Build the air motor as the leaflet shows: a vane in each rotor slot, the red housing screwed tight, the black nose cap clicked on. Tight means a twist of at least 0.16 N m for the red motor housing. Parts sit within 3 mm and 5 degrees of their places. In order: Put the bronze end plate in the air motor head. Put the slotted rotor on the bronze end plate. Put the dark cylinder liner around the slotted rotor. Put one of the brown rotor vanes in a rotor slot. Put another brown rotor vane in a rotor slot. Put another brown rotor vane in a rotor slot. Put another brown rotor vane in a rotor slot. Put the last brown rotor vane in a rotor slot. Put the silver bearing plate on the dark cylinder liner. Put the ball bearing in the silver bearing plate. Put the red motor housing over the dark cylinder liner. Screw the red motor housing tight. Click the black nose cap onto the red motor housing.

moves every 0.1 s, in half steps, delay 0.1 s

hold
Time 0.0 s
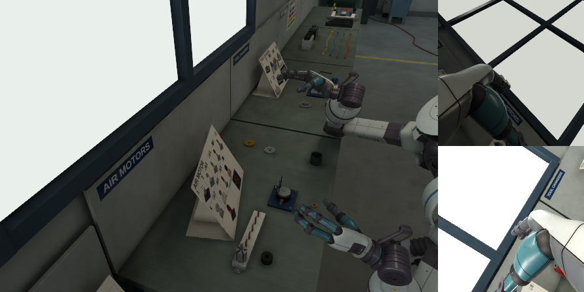C535 R571633549405493471471493595119t521486652i530630654m506630655e653723612 L564662405444482581572539558119t521513652i530370654m506370654e651793378

hold
Ri501500500m501500500
Ri503500500m502500500
Rm503500500
Ri503501500
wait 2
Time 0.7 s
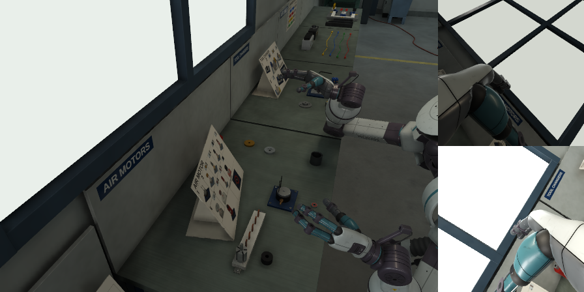C535 R571633549405493471471493595119t521486652i534630654m509630655e653723612 L564662405444482581572539558119t521513652i530370654m506370654e651793378

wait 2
R500496500e494508491 L500496500
R502488500e480522468 L502490500e504488493
R501478498e471530449 L502480500e509478486
R501470498e470522441 L501470498e509468486
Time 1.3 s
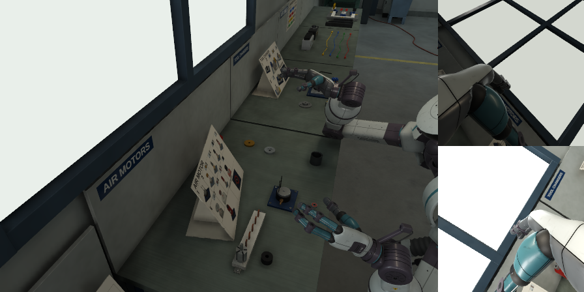C535 R571630549405493470471493595119t521486652i534630654m509630655e649726606 L564660405444482581572540558119t521513652i530370654m506370654e651790377

R501460498e473512439 L501460498e506460490
R502452500e473500439 L502452500e504454491
R500446500e473490437 L500446500e497448488
R500446500500502502500e474484442 L500446500500500500500e495448489
